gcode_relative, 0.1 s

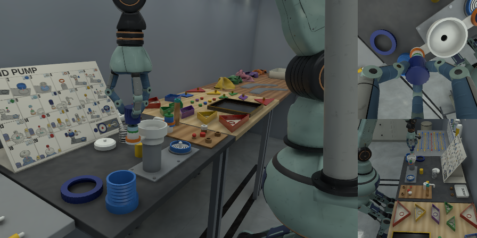R 327 261 202, 0 -1 -100, -90 -44 1, 29, tips 0 -22 145, 19 12 146, -19 12 146. Base. Camera -79 701 376, 50 -81 -31, -84 -54 4

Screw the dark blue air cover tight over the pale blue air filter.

G91 G1 X-0.3 Y0.4 Z-4.1 A0.3 B0.4 C0.1 S35.2
